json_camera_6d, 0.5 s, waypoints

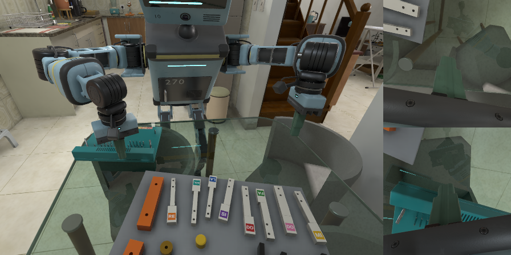R -212 81 599, -2 83 55, -85 27 -44, 0. L 305 11 582, -4 89 45, 8 -44 89, 0. Base. Camera 479, 2 -83 -55
{"right": {"position": [-0.212, 0.081, 0.599], "rotation": [0.519, 0.484, -0.704, -0.854, 0.272, -0.443], "gripper": 0.000}, "left": {"position": [0.305, 0.011, 0.582], "rotation": [-0.996, -0.072, 0.056, 0.083, -0.443, 0.893], "gripper": 0.000}, "base": [0.000, 0.000, 0.000]}

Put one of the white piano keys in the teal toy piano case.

{"right": {"position": [-0.183, 0.100, 0.576], "rotation": [-0.009, 0.553, -0.833, -1.000, -0.026, -0.006], "gripper": 0.000}, "left": {"position": [0.324, 0.062, 0.560], "rotation": [-0.876, 0.151, -0.459, -0.481, -0.362, 0.799], "gripper": 0.000}, "base": [0.000, 0.000, 0.000]}
